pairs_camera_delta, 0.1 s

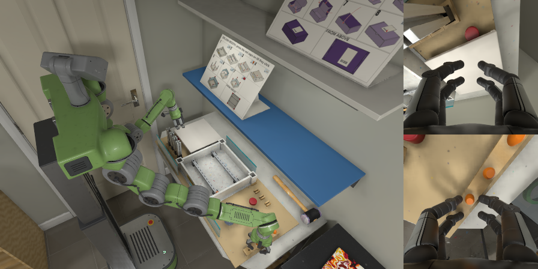R 271 539 1162, 0 71 70, 92 28 -28, 28, tips 18 -22 147, 18 22 147, -18 22 147, -18 -22 146. L -141 -65 1623, 26 67 69, -10 -69 71, 24, tips 18 20 147, 18 -20 146, -18 -20 147, -18 20 146. Base. Camera 1240, 0 -71 -70

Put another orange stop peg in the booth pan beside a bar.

R: position x=-1 y=+0 z=+0 rotation rx=+0.0 ry=+0.1 rz=+0.0 grip=-2 thumb thumb_x=+0 thumb_y=+3 thumb_z=+0 index index_x=+0 index_y=-3 index_z=+0 middle middle_x=+0 middle_y=-3 middle_z=+0 ring ring_x=+0 ring_y=+2 ring_z=+0 | L: position x=+0 y=+0 z=+0 rotation rx=-0.1 ry=+0.0 rz=+0.0 grip=-1 index index_x=+0 index_y=+0 index_z=-1 middle middle_x=+0 middle_y=+0 middle_z=+0 ring ring_x=+0 ring_y=-1 ring_z=+0 | base forward=+0 left=+0 turn_left=+0.0
